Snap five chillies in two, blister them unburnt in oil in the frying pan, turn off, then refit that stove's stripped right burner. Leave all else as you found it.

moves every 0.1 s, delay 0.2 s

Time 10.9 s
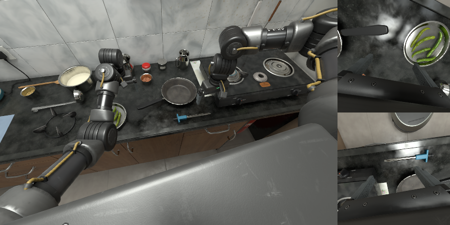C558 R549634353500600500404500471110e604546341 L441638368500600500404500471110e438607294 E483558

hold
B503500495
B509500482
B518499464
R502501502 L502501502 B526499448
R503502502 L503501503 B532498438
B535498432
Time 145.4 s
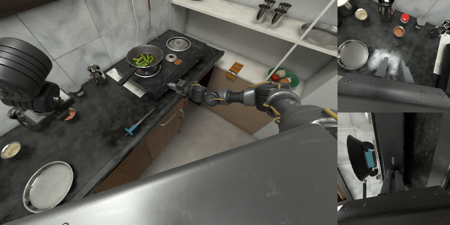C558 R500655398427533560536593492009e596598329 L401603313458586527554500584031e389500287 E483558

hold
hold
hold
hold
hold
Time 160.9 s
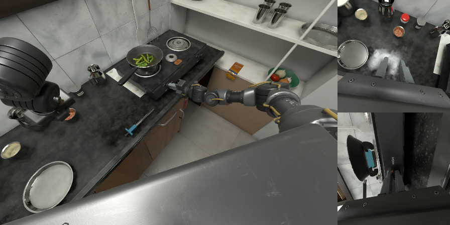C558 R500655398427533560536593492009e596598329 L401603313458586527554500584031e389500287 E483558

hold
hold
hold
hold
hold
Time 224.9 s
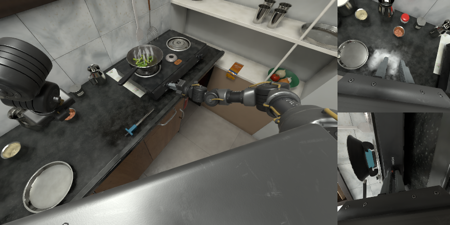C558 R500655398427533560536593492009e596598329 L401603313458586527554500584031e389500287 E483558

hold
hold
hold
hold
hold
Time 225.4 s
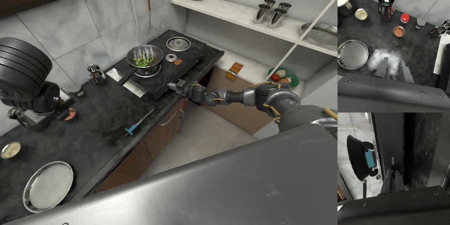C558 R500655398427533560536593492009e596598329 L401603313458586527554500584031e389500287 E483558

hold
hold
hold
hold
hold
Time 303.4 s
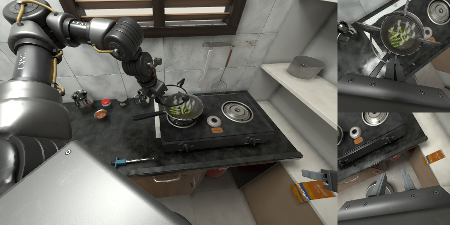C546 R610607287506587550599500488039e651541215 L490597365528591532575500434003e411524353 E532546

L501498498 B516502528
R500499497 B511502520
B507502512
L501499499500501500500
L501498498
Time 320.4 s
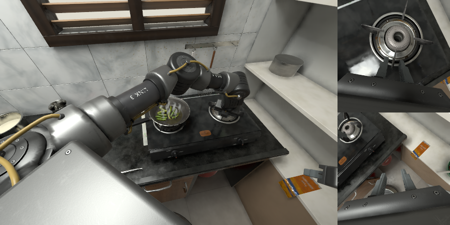C546 R612607286519586547593500462040e645526221 L575635377520590537588500452036e503547345 E532547

L460467492
L459467493499500501509
L458468493
L458468492499500501509
L459468492
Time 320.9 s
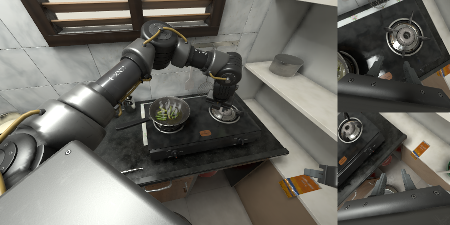C546 R612607286519586547593500462040e645526220 L557617372521590538588500452057e484532353 E532547

L462470493500500500504e463471504
L469476495e471473500
L478484496e479483500
L488492497
hold
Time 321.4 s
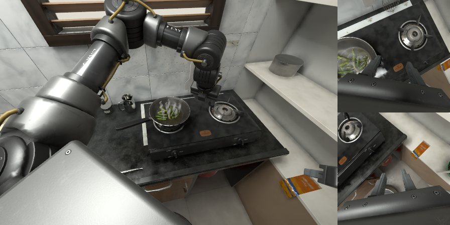C546 R612606286519586547593500462040e646526221 L539603369521590538588500452070e468519356 E532547

hold
hold
hold
hold
hold
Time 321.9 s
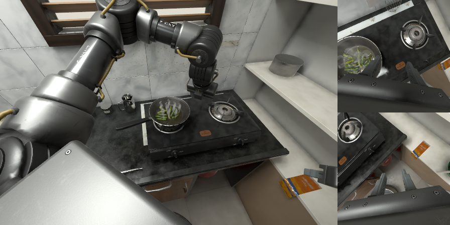C546 R612607286519586547593500462040e645526221 L537601369521590537588500452070e467519356 E532547

hold
hold
hold
hold
hold
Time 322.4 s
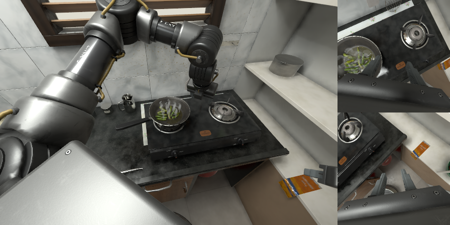C546 R612607286519586547593500462040e645526221 L537601369521590537588500452070e467519356 E532547

hold
hold
hold
hold
hold
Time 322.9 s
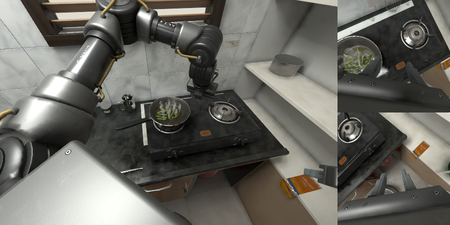C546 R612607286519586547593500462040e645526221 L537601369521590537588500452070e467519356 E532547

hold
hold
hold
hold
hold
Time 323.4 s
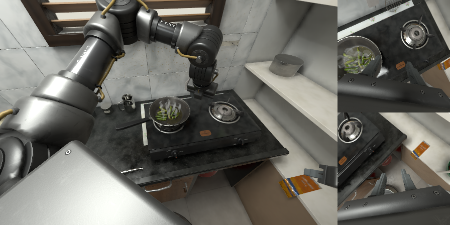C546 R612607286519586547593500462040e645526221 L537601369521590537588500452070e467519356 E532547

done
